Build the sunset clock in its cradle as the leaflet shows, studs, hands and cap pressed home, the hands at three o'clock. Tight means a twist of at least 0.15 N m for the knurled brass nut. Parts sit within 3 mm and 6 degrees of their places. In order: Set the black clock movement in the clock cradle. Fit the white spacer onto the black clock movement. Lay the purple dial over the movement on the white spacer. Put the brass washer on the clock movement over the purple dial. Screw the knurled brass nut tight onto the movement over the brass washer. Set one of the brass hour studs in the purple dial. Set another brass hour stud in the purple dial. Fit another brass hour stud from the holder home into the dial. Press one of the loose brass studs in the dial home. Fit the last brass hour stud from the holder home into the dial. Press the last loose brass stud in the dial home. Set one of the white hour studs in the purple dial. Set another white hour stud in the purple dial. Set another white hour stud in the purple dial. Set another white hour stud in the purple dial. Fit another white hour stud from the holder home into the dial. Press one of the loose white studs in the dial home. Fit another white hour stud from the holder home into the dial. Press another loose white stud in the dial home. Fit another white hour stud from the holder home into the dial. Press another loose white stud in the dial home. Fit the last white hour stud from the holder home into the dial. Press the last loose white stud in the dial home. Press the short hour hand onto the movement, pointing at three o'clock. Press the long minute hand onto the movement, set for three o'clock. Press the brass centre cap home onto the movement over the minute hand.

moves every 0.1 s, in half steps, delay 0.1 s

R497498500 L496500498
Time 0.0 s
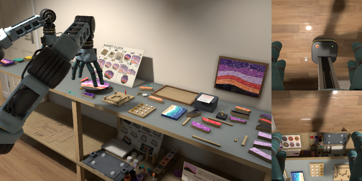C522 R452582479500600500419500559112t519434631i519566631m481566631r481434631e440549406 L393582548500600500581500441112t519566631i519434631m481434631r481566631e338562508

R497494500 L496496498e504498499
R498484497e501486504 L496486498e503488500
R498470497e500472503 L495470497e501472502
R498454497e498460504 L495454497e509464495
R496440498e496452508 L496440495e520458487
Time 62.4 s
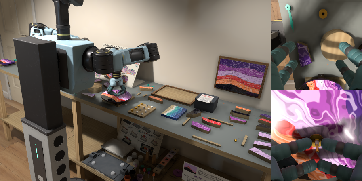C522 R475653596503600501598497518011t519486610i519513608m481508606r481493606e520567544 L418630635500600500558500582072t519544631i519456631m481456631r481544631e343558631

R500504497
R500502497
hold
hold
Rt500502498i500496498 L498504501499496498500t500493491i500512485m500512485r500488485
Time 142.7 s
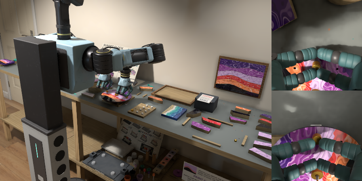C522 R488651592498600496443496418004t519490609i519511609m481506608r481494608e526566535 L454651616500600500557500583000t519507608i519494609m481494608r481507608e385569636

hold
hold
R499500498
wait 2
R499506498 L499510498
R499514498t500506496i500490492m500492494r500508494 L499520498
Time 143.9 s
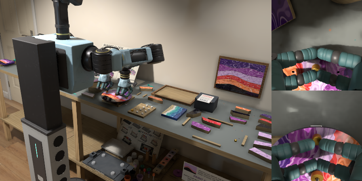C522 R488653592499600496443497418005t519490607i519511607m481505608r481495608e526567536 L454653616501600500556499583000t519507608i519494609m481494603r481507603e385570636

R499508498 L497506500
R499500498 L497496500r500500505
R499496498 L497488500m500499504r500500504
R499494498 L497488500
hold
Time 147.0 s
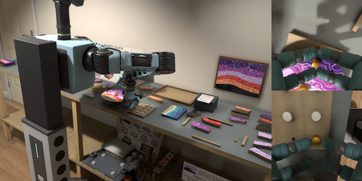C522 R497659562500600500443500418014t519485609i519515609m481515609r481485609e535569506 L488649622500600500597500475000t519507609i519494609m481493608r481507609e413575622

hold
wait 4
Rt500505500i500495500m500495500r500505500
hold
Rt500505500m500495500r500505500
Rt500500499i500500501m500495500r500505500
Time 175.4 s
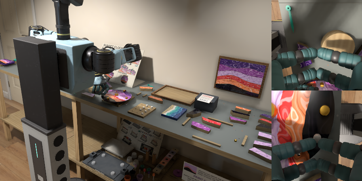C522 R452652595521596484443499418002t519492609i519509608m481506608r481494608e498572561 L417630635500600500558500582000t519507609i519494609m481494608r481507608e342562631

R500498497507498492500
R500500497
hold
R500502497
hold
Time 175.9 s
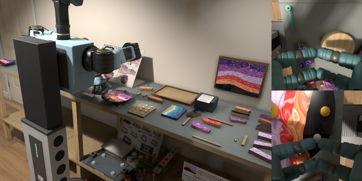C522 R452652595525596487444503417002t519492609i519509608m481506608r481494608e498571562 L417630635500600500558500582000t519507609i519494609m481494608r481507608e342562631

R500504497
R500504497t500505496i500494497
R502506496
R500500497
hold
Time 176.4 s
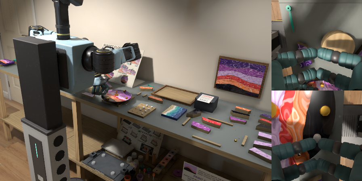C522 R452652595525596487444503417002t519492609i519510608m481506608r481494608e497571562 L417630635500600500558500582000t519507609i519494609m481494608r481507608e342562631

hold
hold
hold
hold
hold
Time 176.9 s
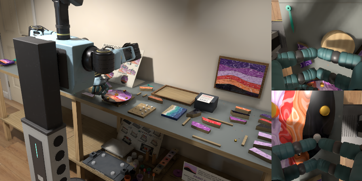C522 R452652595525596487444503417002t519492609i519510609m481506608r481494608e497571562 L417630635500600500558500582000t519507609i519494609m481494608r481507608e342562631

R502496499500500503500
R502492499497502510500
R499492498497502512500
R499496498497502510500
R500500497498500507500
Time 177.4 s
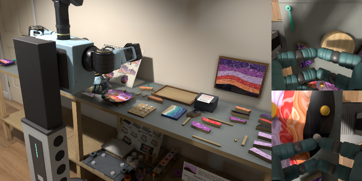C522 R452651595519597485443499418001t519493608i519511610m481506608r481494608e499572561 L417630635500600500558500582000t519507609i519494609m481494608r481507608e342562631

R500502497
R500502497
R500502497
R500504497
R500504497t500503499i500492494
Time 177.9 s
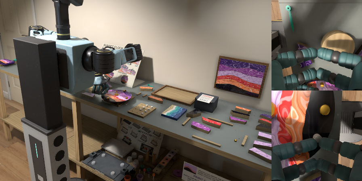C522 R452652595517597485443497418001t519493608i519511610m481506608r481494608e500572560 L417630635500600500558500582000t519507609i519494609m481494608r481507608e342562631

R500504497
R500506497
R500500497
hold
R503498498
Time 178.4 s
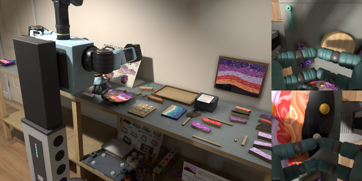C522 R451652595518597485443497418001t519493608i519510610m481506608r481494608e500572561 L417630635500600500558500582000t519507609i519494609m481494608r481507608e342562631

hold
hold
hold
R502486499
R502476499 Lt500500499
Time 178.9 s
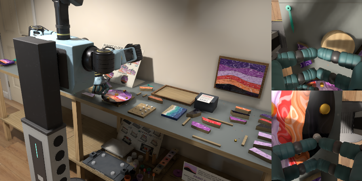C522 R452652595517597485443497418001t519493609i519510610m481506608r481494608e500572560 L417630635500600500558500582000t519507609i519494609m481494608r481507608e342562631

R500476497
hold
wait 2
Lt500499500i500501499
hold
R502498499498500504500
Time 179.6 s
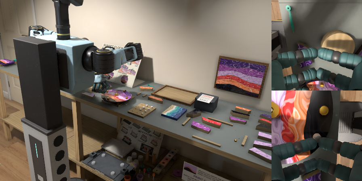C522 R452649595517597485443497418001t519493609i519510610m481506608r481494608e500571560 L417630635500600500558500582000t519508609i519495609m481494608r481507608e342562631

R502496499496502508500
R502492499494504515500
R500490497492504522500 Lt500498499i500502499
R502488499490504526500
R502490499489502524500t500503498i500492493
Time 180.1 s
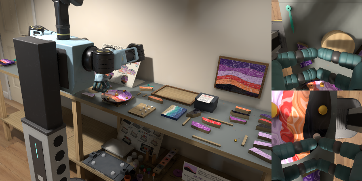C522 R452647595505598479443486419001t519493609i519510610m481506608r481494608e504572558 L417630635500600500558500582000t519507609i519494609m481494608r481507608e342562631

R502492499490502520500
R500494497494502515500
hold
hold
Lt500499499
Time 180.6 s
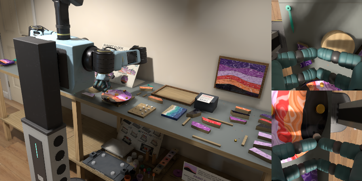C522 R451646595495597475444476421002t519492609i519510609m481506608r481494608e507574556 L417630635500600500558500582000t519507608i519494609m481494608r481507608e342562631

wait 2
R500498497503494500500
R499496496510484503500
R498498494514478504500
R498504491515476503500
R499510493511480501500
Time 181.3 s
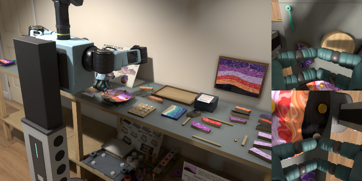C522 R451646595495598480452480415002t519492609i519510609m481506608r481494608e508574555 L417630635500600500558500582000t519507608i519494609m481494608r481507608e342562631

R501512494508486501500
R500512497
R500512497 Li500501498
R500512497
R499510496
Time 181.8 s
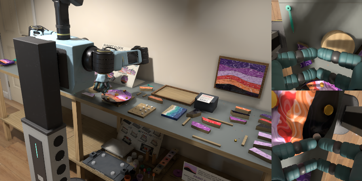C522 R451649595496599484459484410002t519492609i519510609m481506608r481494608e509575555 L417630635500600500558500582000t519507608i519494608m481494608r481507608e342562631

R500508497 Li500501499
R500506497
hold
R500502497
R500502497
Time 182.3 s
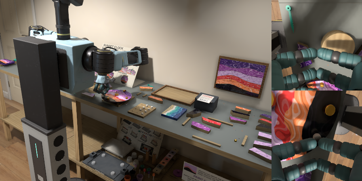C522 R451650595496599484459484410002t519492609i519510609m481506608r481494608e508575555 L417630635500600500558500582000t519507608i519494608m481494608r481507608e342562631

Li500502499
R500502497
R500504497
R500504497
R500504497
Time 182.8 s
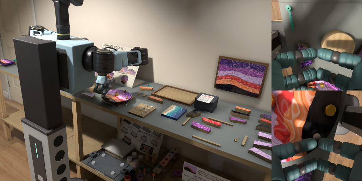C522 R451651594496599484459484410002t519492609i519510609m481506608r481494608e508576555 L417630635500600500558500582000t519507608i519494608m481494608r481507608e342562631

hold
hold
hold
Rt500502499i500494496m500497498r500503498
Rt500501499i500498498m500499499r500501499
Rt500499500i500501500m500501500r500499500
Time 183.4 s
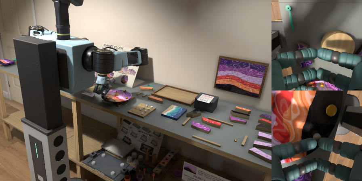C522 R451652594496599484459484410002t519492609i519510609m481506608r481494608e508576555 L417630635500600500558500582000t519507608i519494608m481494608r481507608e342562631

Rt500497500i500504500m500503500r500497500
Rt500494500i500506500m500505500r500495500
Rt500494500i500504500m500507500r500493500
Rm500506501
Rr500496501
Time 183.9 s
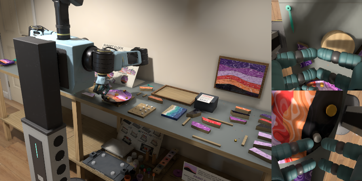C522 R451652594496599484459484410012t519486609i519515609m481512608r481488608e508576555 L417630635500600500558500582000t519507608i519494608m481494608r481507608e342562631

R502496499
R505480496
R514462492r500499500
R540456476503502500500
R572462459504504499500
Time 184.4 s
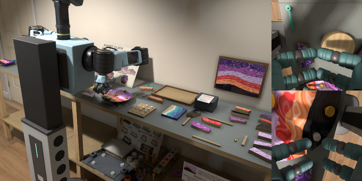C522 R452648594496599484458484410013t519485609i519515609m481515609r481485609e511573552 L417630635500600500558500582000t519507608i519494608m481494608r481507608e342562631

R597476446508508497500
R608490440508510497500
R611500440508510497500
R611504440508510497500
R611506440508510497500
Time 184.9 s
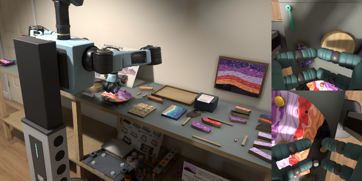C522 R474644583497600491453491412013t519485609i519515609m481515609r481485609e528569532 L417630635500600500558500582000t519507608i519494608m481494608r481507608e342562631

R613506439508510497500
R613508439509512495500e534494382
R610514439509512495500e524496382
R603530444506510495500e513504398
R590546452505506496500e505512419
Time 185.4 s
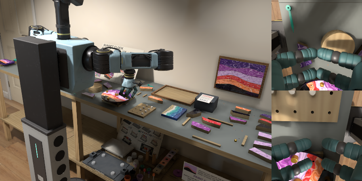C522 R499646570499600498445498416013t519485609i519515609m481515609r481485609e535569505 L418630635500600500558500582000t519507608i519494608m481494608r481507608e342562631

R562554466
R534552481
R511544491
R502534496
R499520498
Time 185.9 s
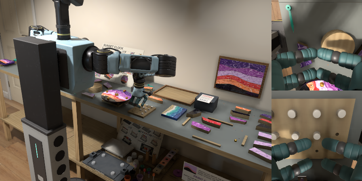C522 R510657565500600500444500417013t519485609i519515609m481515609r481485609e535572500 L418630635500600500558500582000t519507608i519494608m481494608r481507608e342562631

R499508498
hold
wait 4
R497498500
hold
hold
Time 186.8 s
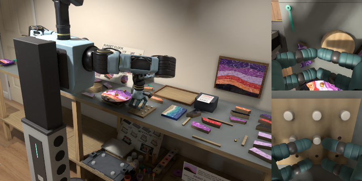C522 R510659565500600500444500417013t519485609i519515609m481515609r481485609e535572500 L418630635500600500558500582000t519507608i519494608m481494608r481507608e342562631

hold
R499502498
hold
R500502497
hold
hold
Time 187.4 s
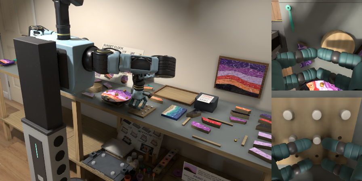C522 R510659565500600500444500417013t519485609i519515609m481515609r481485609e535573500 L418630635500600500558500582000t519507608i519494608m481494608r481507608e342562631

hold
Rt500505500i500495500m500495500r500505500
hold
Rt500505500i500495500m500495500r500505500
Rt500505500i500495500m500495500r500505500
Rt500499500i500500499m500495500r500505500
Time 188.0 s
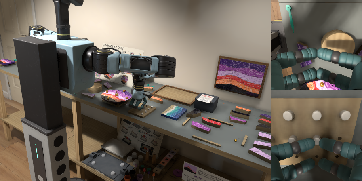C522 R510659565500600500444500417003t519491609i519510609m481509609r481490609e535573500 L418630635500600500558500582000t519507608i519494608m481494608r481507608e342562631

Rt500499500i500501500m500495500r500505500
Rt500501499i500498499m500500499r500501499
Rt500504498i500495497m500498497r500502497
R499498498
R499492498i500495497m500497497r500503497
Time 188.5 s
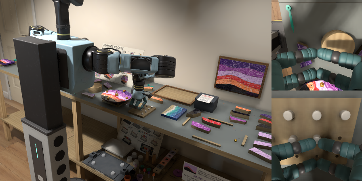C522 R510659565500600500444500417002t519491608i519509609m481507608r481493608e535573500 L418630635500600500558500582000t519507608i519494608m481494608r481507608e342562631

R499482498t500504498i500494497m500497498
R496464501i500494496m500496498r500504498
R487450506i500493495m500496497r500504497
R463440521
R440438540
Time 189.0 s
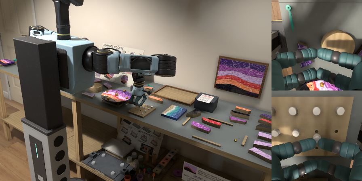C522 R507651566500600500443500418001t519492609i519509609m481506607r481494607e535570500 L418630634500600500558500582000t519507608i519494608m481494608r481507608e342562631

R415452557e495484588
R401472565e484488609
R395488570e476496621
R392496570e465502620
R391498571e456504619
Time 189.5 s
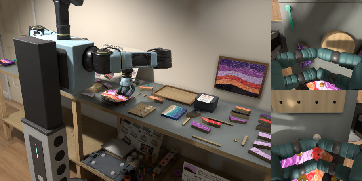C522 R487645581501600499444500417001t519492609i519509609m481506607r481494607e532568523 L418630635500600500558500582000t519507608i519494608m481494608r481507608e342562631

R391500568
R392500570
R392500570
R394500569
R398502565
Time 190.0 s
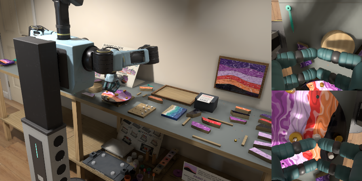C522 R463645597501600499444499417001t519492609i519509609m481506607r481494607e517571547 L417630635500600500558500582000t519507608i519494608m481494608r481507608e342562631

R417508553
R439510538
R468508520
R488504507
hold
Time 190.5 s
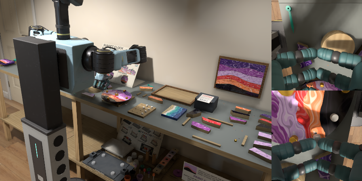C522 R450646605500600499444499417001t519492609i519509609m481506607r481494607e506573557 L417630635500600500558500582000t519507608i519494608m481494608r481507608e342562631

hold
hold
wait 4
R502500496
hold
hold
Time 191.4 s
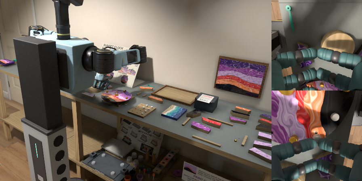C522 R450647605500600500444500417001t519492609i519509609m481506607r481494607e506573556 L417630635500600500558500582000t519507608i519494608m481494608r481507608e342562631

hold
R502500499
R500506500
R500510500
R498512501
R500512500
R499510498
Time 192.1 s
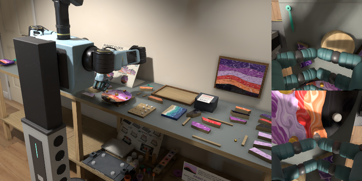C522 R450649606500600500444500417001t519492609i519509609m481506607r481494607e505574557 L417630635500600500558500582000t519507608i519494608m481494608r481507608e342562631

R500508497
R500506497
hold
R500502497
R500502497
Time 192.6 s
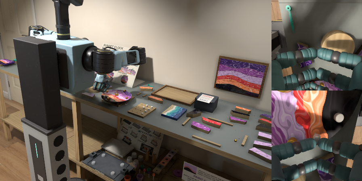C522 R450650606500600500444500417001t519492609i519509609m481506607r481494607e505575557 L417630635500600500558500582000t519507608i519494608m481494608r481507608e342562631

R500502497
R500502497
R500504497
R502504496
R502504496
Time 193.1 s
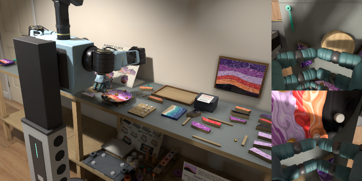C522 R450651606500600500444500417001t519492609i519509609m481506607r481494607e505576557 L417630635500600500558500582000t519507608i519494608m481494608r481507608e342562631

R500502497
hold
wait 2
Rt500502499i500496498m500498499r500502499
R500498497t500501500i500499500m500499500r500501500
Rt500498500i500502500m500502500r500498500
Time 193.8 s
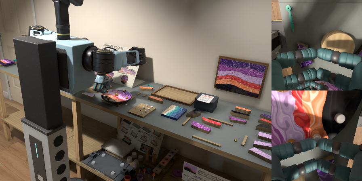C522 R450652606500600500444500417002t519491609i519509609m481506607r481494607e505576557 L417630635500600500558500582000t519507608i519494608m481494608r481507608e342562631

R502494496t500496500i500505500m500504500r500496500
R506478495t500494500i500506500m500507500r500493500
R517460492500502500500t500495500
R546454481500504500500m500505501r500495501
R576458471500508500500
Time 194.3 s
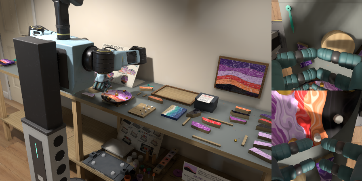C522 R452647605500600500443500418013t519486609i519515610m481513608r481487608e508573555 L417630635500600500558500582000t519507608i519494608m481494608r481507608e342562631

R601472461500512500500
R613486456500514500500
R619496454500514500500
R619500454499512498500e562486418
R619500454499512498500
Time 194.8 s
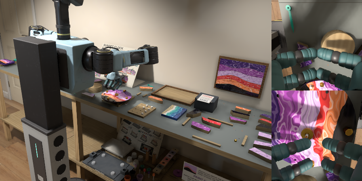C522 R475643597500600501436500423014t519485609i519515610m481514609r481486609e524569538 L417630635500600500558500582000t519507608i519494608m481494608r481507608e342562631

R618500455499512498500
R618500455497514500500
R618502455499514498500
R618506455500516500500
R613516456500516500500
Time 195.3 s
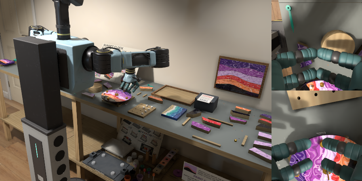C522 R501643588500600500429500430014t519485609i519515610m481514609r481485609e533569518 L417630635500600500558500582000t519507608i519494608m481494608r481507608e342562631

R601538461499512498500
R584560467
R552566479
R527560489e498518504
R509548495e497514510
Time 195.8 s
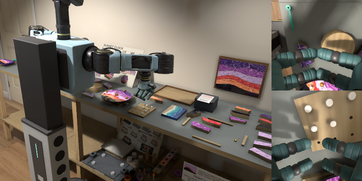C522 R520653581500600500424499435014t519485609i519515610m481514609r481485609e535573510 L418630635500600500558500582000t519507608i519494608m481494608r481507608e342562631

R502534499e497512510
R499520498e499504506
Re500502503
hold
hold
